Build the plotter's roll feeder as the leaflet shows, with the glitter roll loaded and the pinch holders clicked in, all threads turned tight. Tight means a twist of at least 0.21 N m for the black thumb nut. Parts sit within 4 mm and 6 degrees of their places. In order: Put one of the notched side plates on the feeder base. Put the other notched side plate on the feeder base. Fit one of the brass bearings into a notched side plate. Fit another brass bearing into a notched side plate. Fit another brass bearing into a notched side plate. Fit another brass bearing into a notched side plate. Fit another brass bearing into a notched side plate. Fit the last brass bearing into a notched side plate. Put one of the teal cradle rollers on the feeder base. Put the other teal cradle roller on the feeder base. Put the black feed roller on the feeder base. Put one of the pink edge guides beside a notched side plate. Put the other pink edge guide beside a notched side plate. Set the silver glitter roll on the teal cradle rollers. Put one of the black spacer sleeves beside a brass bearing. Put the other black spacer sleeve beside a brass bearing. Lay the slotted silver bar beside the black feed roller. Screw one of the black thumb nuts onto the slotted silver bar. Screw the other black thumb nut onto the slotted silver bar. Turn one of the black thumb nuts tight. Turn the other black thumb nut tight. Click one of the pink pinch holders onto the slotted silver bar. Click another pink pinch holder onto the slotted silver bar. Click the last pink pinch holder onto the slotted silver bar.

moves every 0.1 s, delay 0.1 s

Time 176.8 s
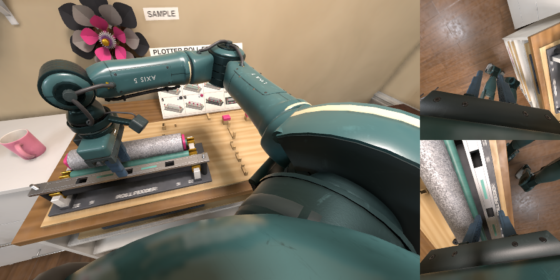C545 R446578306499600501524501403037e510533346 L390564224500600500541500591032e391532153 E455545

R500475499
R500488500
hold
hold
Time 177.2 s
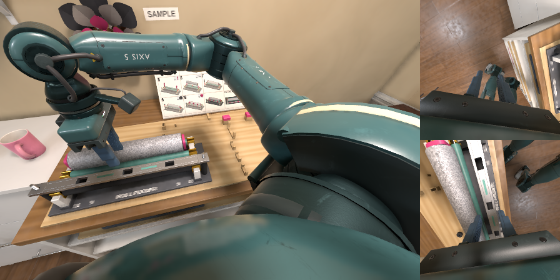C545 R446569306499600501524501403037e509527345 L390564224500600500541500591032e391532153 E455545

hold
B501502498
B502507494
R499500500 B504512490
B506516487
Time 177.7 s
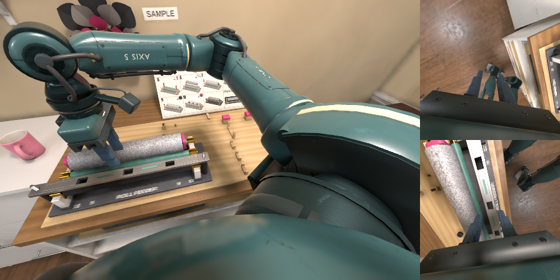C545 R446569306499600501524501403037e509527346 L390563224499600500541500591032e392532152 E455545

B509520483
B510525480
B511529477
B512531474
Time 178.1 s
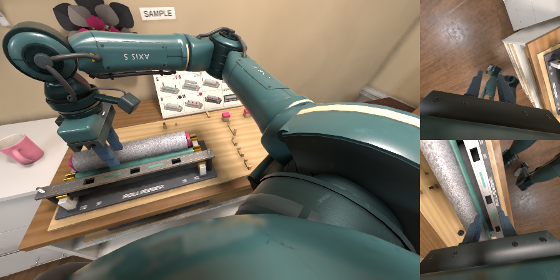C545 R446569306499600501524501403037e509527346 L390563224500600500541500591032e393532152 E455545

B514533472
B514535471
B515537470
B515538469
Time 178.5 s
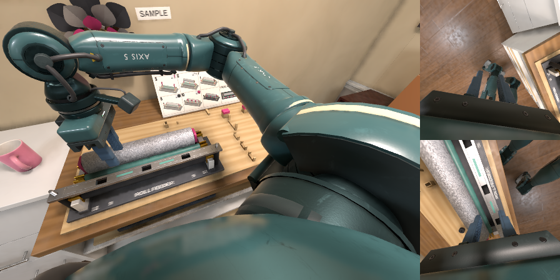C545 R446569306499600501524501403037e509527345 L390564224500600500541500591032e391532153 E455545

B515538468
B515536469
B515535470
B514534472
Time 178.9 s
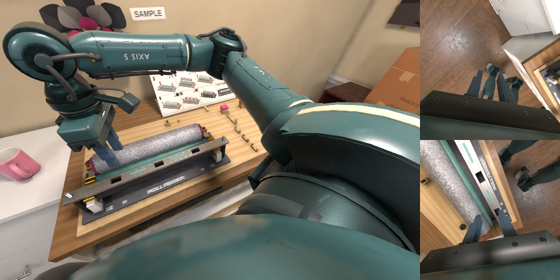C545 R446569306499600501524501403037e510527346 L390564224500600500541500591032e394532152 E455545

B512532474
B511529477
B510525479
B508521482
